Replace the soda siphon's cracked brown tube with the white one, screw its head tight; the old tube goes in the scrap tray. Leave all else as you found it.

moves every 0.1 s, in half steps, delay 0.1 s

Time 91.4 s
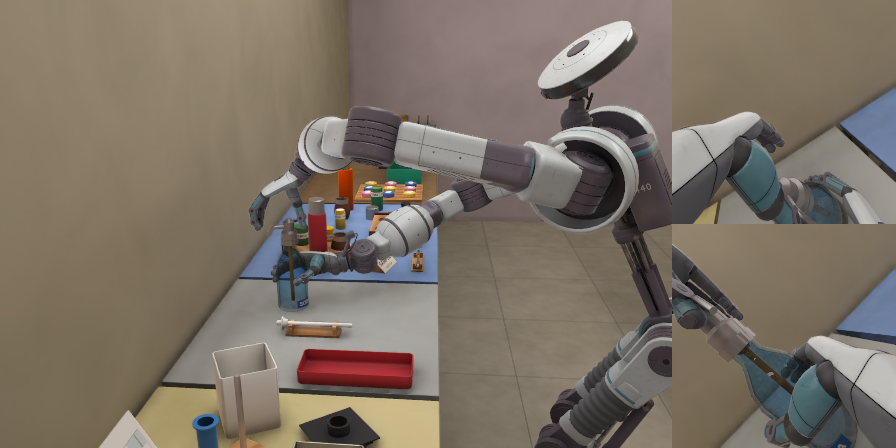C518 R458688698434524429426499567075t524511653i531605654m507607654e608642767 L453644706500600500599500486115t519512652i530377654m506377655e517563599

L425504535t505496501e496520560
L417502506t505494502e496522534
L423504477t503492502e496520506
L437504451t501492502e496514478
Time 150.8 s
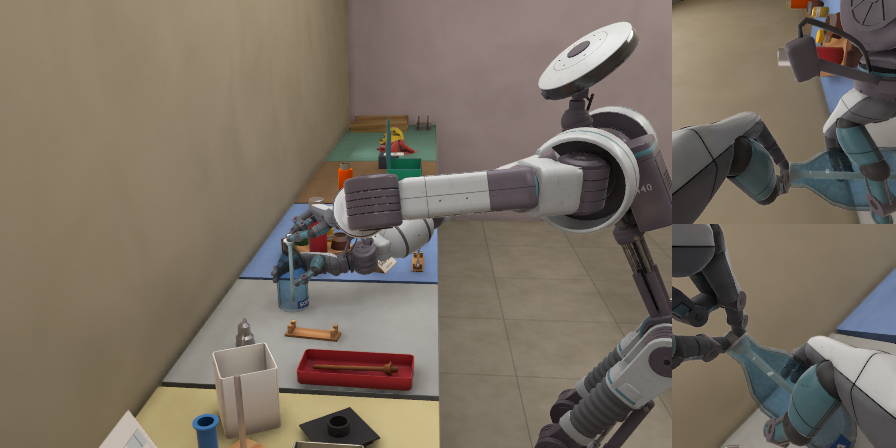C518 R458688697434524429427498568074t526511653i532605654m507607655e608643767 L462653699414550491526527407000t515456652i524429655m509444579e517593572

L492514499
L492510499
L492506499
L494504500
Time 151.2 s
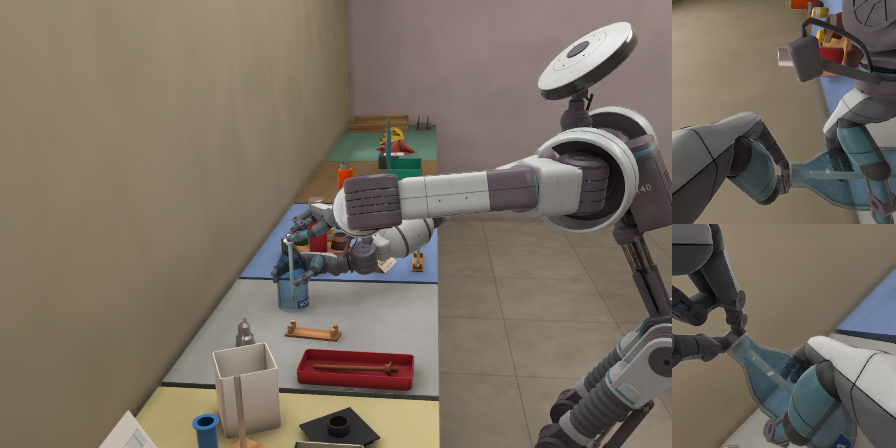C518 R458688697434524429427498568074t526511653i532605654m507607655e608643767 L462653699414550491526527407000t516456652i524430655m509444579e517593572

L494504500
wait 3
Lt506481494
hold
hold
L496504500
L496502500
hold
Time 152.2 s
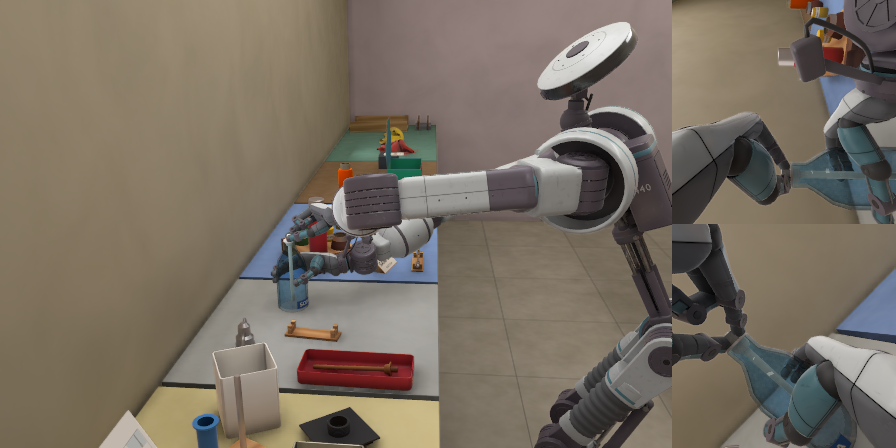C518 R458688697434524429427498568074t526511653i532605654m507607655e607643767 L462653699414550490526526407000t517457652i524430655m509444579e517592571

L496500500
hold
hold
L496502502t504481494
